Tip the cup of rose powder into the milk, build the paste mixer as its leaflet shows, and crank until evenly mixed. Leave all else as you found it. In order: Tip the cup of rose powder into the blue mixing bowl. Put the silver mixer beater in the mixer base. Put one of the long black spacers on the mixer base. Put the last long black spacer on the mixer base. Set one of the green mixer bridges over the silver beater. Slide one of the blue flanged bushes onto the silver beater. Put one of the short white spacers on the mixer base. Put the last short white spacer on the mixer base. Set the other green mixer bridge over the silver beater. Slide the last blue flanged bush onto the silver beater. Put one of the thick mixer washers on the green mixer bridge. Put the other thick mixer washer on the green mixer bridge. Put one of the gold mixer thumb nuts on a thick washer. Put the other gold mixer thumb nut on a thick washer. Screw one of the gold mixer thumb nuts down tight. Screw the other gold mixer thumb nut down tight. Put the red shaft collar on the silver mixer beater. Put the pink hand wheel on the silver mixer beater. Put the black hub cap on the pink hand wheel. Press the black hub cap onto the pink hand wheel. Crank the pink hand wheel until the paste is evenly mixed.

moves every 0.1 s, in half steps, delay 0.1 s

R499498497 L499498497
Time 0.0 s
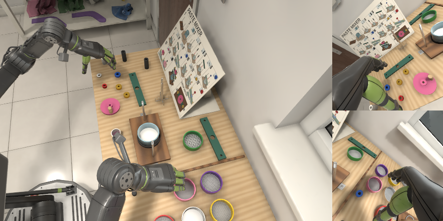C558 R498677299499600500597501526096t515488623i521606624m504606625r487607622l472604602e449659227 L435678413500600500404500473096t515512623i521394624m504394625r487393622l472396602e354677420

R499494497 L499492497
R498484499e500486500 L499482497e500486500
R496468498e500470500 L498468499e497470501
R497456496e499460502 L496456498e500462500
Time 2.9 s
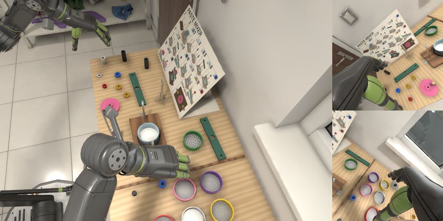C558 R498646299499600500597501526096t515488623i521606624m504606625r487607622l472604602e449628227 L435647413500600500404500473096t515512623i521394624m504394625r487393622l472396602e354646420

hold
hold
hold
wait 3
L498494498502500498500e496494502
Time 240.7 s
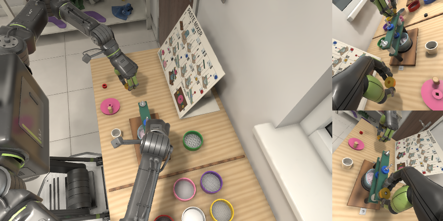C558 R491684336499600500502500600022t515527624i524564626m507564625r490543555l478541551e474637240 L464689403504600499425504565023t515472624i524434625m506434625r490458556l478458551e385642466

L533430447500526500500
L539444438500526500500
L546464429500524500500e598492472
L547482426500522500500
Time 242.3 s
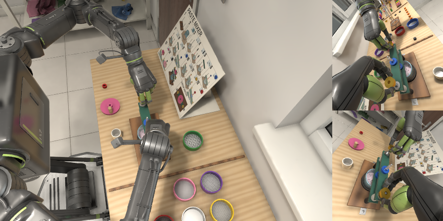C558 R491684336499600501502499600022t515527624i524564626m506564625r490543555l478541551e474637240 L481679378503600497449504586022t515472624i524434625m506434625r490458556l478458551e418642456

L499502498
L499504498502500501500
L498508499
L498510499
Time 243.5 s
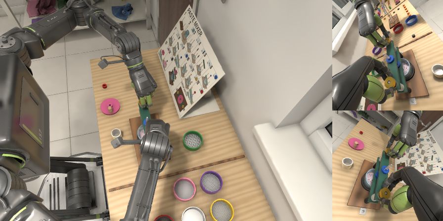C558 R491684336499600501502499600022t515527624i524564626m506564625r490543555l478541551e474637240 L481684378502600499449502586022t515472624i524435625m506435625r490457556l478458551e418644455

R497500497504500499500t503521493i499490497m500492497 L498498499t501482495i498509498m500506498
R497498495507506498500t503522493 L498496499498506499500t501481494i498510497m500507498
R497498497504534499500i498489497m500491497 L498498499499532498500t501480494i498511497m500508498
R496500499500562500500 L500498500499560498500
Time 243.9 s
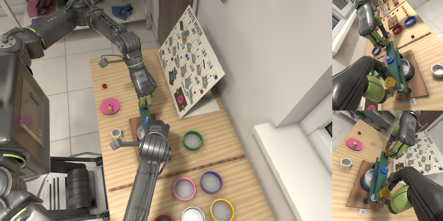C558 R491684336500600503508497600021t515529624i524565626m506565626r490543555l478541551e473638238 L481684378503600498453503588022t515471624i524435625m506435625r490457556l478458551e418644456

R494500498500574500500e498514499 L500498500500576500500e520510489
R496500499500580500500e507542514 L500498500500582500500
R496500499500586500500 L500500500502586501500
R496500501500594500500 L500500500502594501500
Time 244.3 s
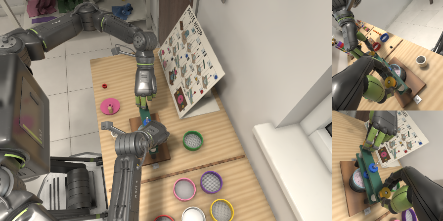C558 R491684336501600503560497580021t515529624i524565626m506565626r490543555l478541551e472641238 L481684378501600497509503600022t515471624i524434625m506434625r490457556l478458551e426646450

R496500501498600499500t503517495i498489497 L500500500500600500500t501484495i499510497m500508497
R498498501498594499500t501507498i499496499m500496499 L500500500500592500500t500493498i499504499m500503499
R498498501498576499500t500499500i500501500m500501500 L498500499501574498500t500501500i500499500m500499500e545484446
R496498501498524499500t500498500i500503500m500503500 L498500499502524499500t500503500i500497500m500497500
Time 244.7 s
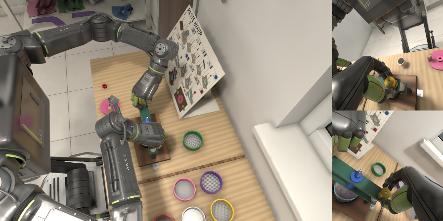C558 R491684336503600501599497516024t515527624i524566626m506566626r490543555l478541551e481644257 L481684378498600497575503566024t515472624i524433625m506434626r490457556l478458551e442646434

R496500499498466499500t500496500i500505500m500505500 L498500501502466501500t500504500i500496500m500495500
R497500497500426500500t500492500i500509499m500508499r500498504l500500502 L496498501500426500500t500507500i500494500m500493500r500501504l501502503
R499498498500406500500t500494500i500506499l500499503 L496496501501404498500m500495500r500501503l500501503
R498496499500404500500t500497500i500502499m500503499r500498507l501498506 L496496499500402500500i500498500m500498500r500502506l500501503e433504565
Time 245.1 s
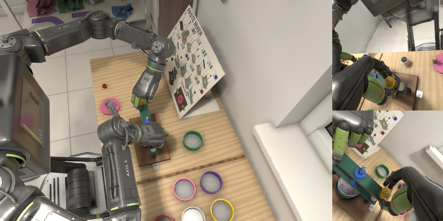C558 R491685336502600501581498558038t515521624i524574625m506574625r490541558l478541553e476644244 L481684378500600498537502593037t515478624i524427626m506427626r490458558l478459553e433647443

R500496500502410501500i500499500m500499500l500499504e471480447 L498496499498410499500r500501504l501503504
R501496498502414501500r500500504l500500503 L498498499498416499500l501502504
R502496499502416499500m500499500r500500502l500500502 L498498499500418500500r500500502
R502498501502418501500r500500502 L496498499500420500500r500500502l500500502
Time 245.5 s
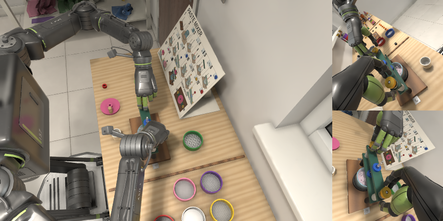C558 R491685336501600502535498594038t515520624i524573625m506573625r490541564l478540557e472641237 L481684378502600497480503598038t515480624i524427626m506427626r490459562l479461557e423646452

R500498500502420501500r500500502l501500501 L496498499498420499500r500500502
R498498499502420501500l501500501e519506530 L496498499498420499500r500500502l500500502
R498498499502418501500 L496498499500418500500
R499496502501414498500l500499501 L496498499500416500500
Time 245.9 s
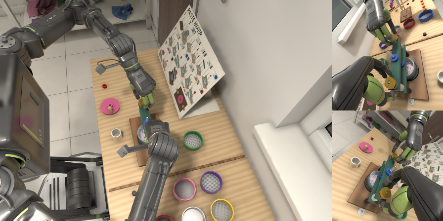C558 R491685336498600503468496595038t515520624i524573625m506573625r490541566l479540559e476643243 L480684378504600499422503563038t515480624i524427626m506427626r490459565l478461559e416643457

R499498502501412498500 L499498498500412500500
R498498501500406500500e533504585 L501500498500406500500
R498498499500400500500t500501500i500498500m500498500 L501498498500398500500t500499501i500503500m500503500
R500498500501406498500t500511500i500489500m500489500e525492592 L500498500500406500500t500489501i500511500m500512500
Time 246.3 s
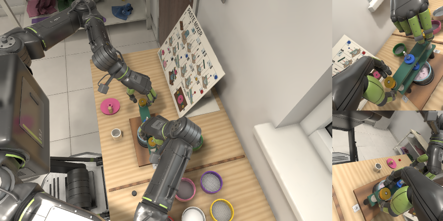C558 R491684336496600503414495550037t515520624i524573625m506573625r490541566l478539559e482644261 L480684378504600500400504497037t515480624i524428625m506427626r490459565l478461560e427644449

R498500499501422498500 L499498498500422500500t500489500m500511500
R498498499498472499500t501502500i500499500m500499500 L496498499502470501500t500495499i499503499m500503499e527494476
R498498499498530499500t501508498i499497499m500497498r500500498l500501499 L496498499502528501500t502488496i499505498m500505497r500500498l501499498
R497498497499572498500t501517495i499493497m500493496r500500497l501500497e486502434 L496498499502570501500t503480494i498509497m500509496r500500497
